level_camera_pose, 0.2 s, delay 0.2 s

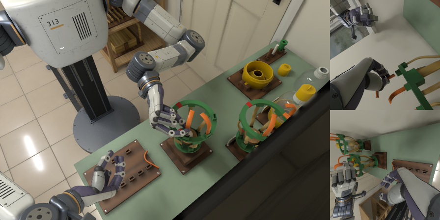R -135 575 212, 21 3 98, 49 86 -13, 17, tips 15 31 124, 24 63 125, 6 63 125, -10 40 66, -21 40 59. L 56 539 282, 89 17 -42, 43 -1 90, 0, tips 15 -42 124, 23 -54 125, 6 -54 125, -10 -42 56, -22 -42 51. Base. Camera 812, 0 85 53, 100 0 0
R466644303521503598549586487017t500500500i500500500m500500500r500500500l500500500 L514635320589517458543499590000t500500500i500500500m500500500r500500500l500500500 B500500500

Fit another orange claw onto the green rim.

Rr500499500 L514637321589517457544497590000t508449461i494528483m497528481l501501501
